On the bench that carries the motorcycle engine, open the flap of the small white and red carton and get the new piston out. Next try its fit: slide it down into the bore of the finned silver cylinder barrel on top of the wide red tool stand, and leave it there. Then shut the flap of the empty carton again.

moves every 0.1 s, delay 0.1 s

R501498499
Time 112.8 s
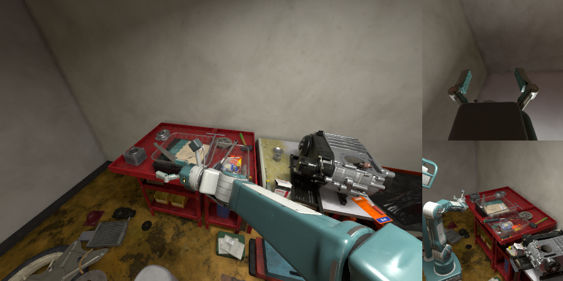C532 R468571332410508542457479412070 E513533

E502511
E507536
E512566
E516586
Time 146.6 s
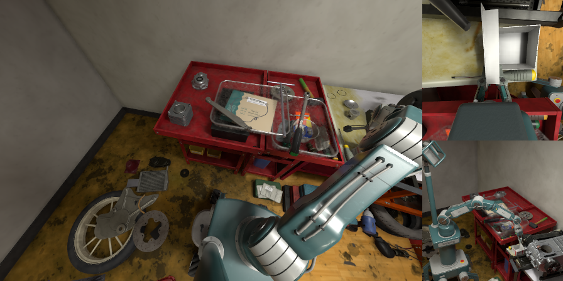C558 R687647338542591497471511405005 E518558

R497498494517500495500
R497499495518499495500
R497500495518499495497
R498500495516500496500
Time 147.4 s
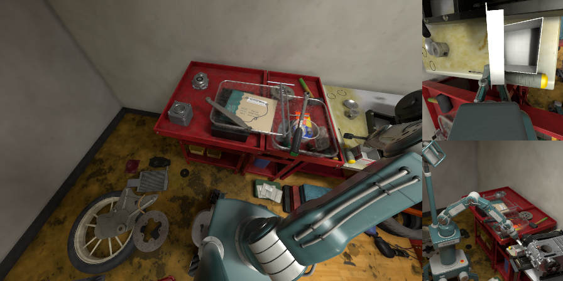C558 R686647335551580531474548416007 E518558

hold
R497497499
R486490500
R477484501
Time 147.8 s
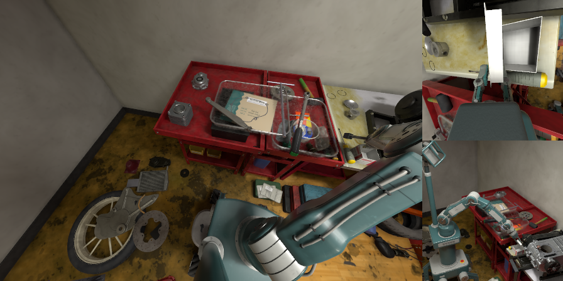C558 R685647335551581531474548416014 E518558

R482488500
hold
hold
hold
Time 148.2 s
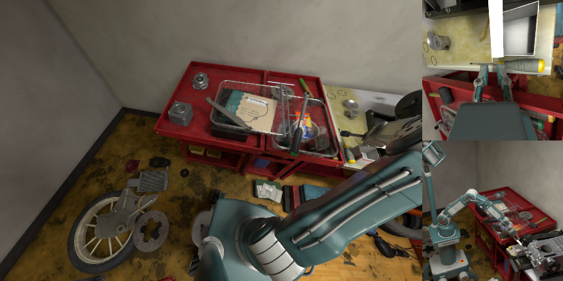C558 R679643335551580531474548416014 E518558

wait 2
R498498499
hold
R498498500
hold
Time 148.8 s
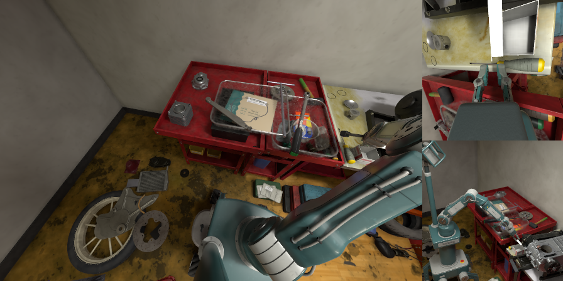C558 R679643335551581531474548416014 E518558

hold
hold
R502488507500500500486
R506477512
R518477503499498499500
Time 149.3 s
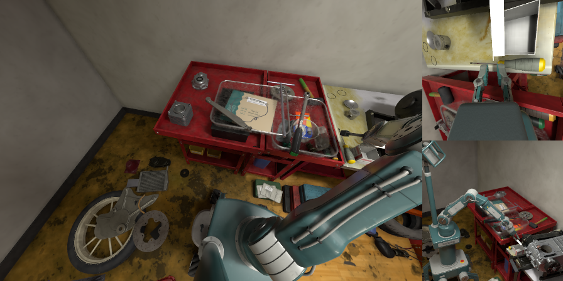C558 R679642336551581531474548416014 E518558

R529484489498497499500
R522498477497496500500
R507510471495495499500
R498517474494494499500
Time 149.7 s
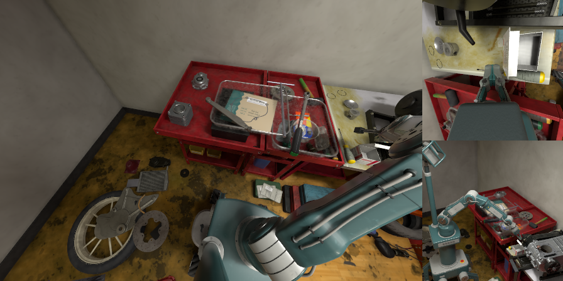C558 R688636333550581530478546414000 E518558

R495519479494494499500
R495522483494494499500
R495522486495494499500
R497518492497496499500
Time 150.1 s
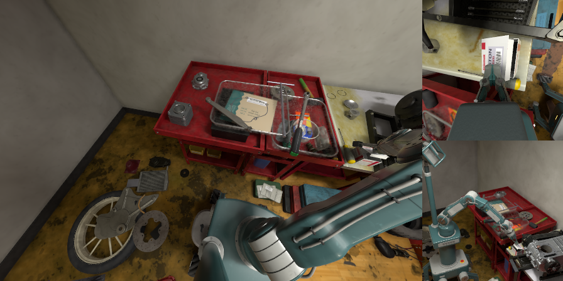C558 R687645324548583527487538408000 E518558

R498512497
R499505500
hold
R499500500
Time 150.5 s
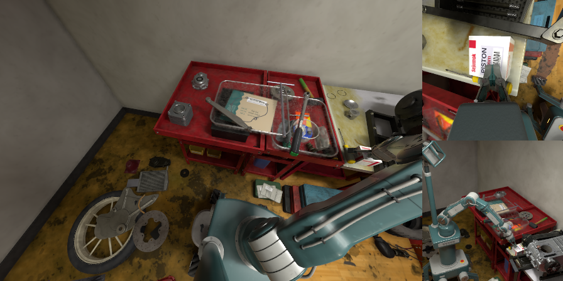C558 R686651322548583527490536407000 E518558

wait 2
R499495500
R498490499
R496480497
R491473494
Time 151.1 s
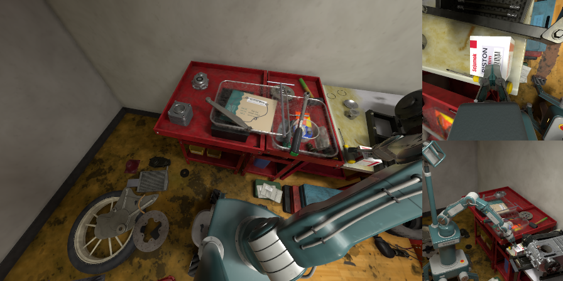C558 R686650322548584527490535407000 E518558

R482469488
R473467481500500500540
R468466477500500500540
R467469477500500500540
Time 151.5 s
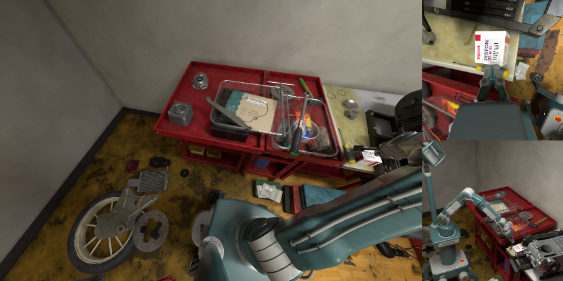C558 R679637317548583527490536407001 E518558

R473475481500500501540
R482482487499500501538
R491491493
R497496498500500500500
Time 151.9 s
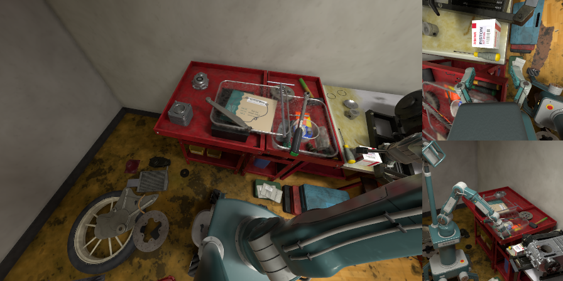C558 R668627309548584527490535407065 E518558

hold
hold
hold
hold
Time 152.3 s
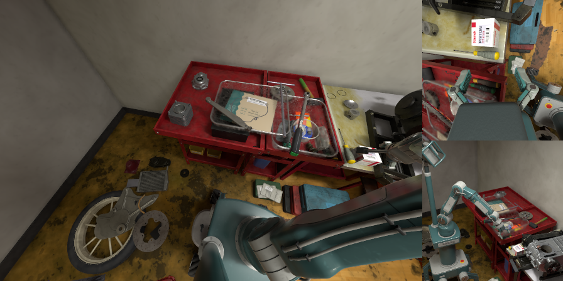C558 R668626309548584527490535407070 E518558

hold
hold
hold
hold
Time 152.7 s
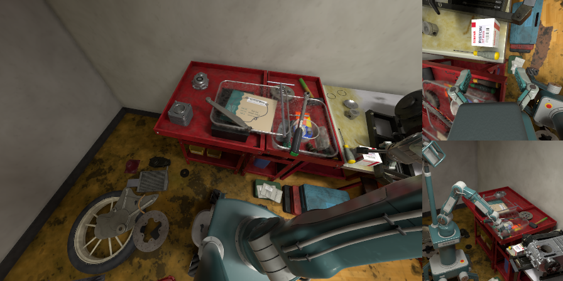C558 R668626309548584527490535407070 E518558

hold
hold
hold
hold
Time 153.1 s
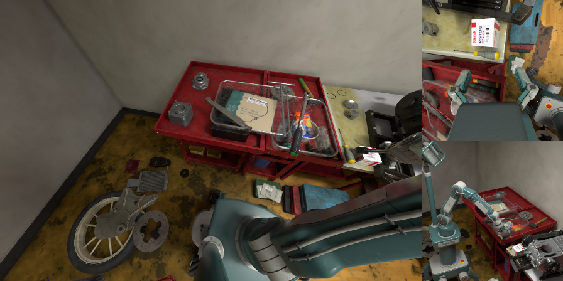C558 R668626309548584527490535407070 E518558

done
